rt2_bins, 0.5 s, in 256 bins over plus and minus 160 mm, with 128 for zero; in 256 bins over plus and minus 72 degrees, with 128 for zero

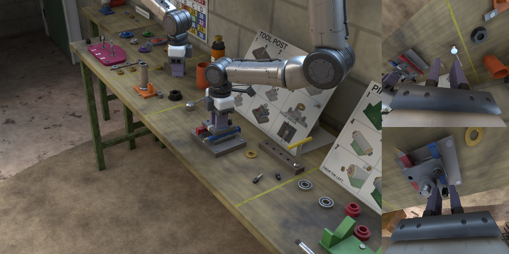R -14 -29 104, 0 0 -100, -18 -98 -1, 20. L 0 220 179, 0 -1 -100, 68 73 -1, 24. Base. Camera -717 -904 818, 47 69 -55, 82 -57 -1

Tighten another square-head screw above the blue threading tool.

0 128 128 128 127 128 139 234 128 128 128 128 128 128 191 128 128 128
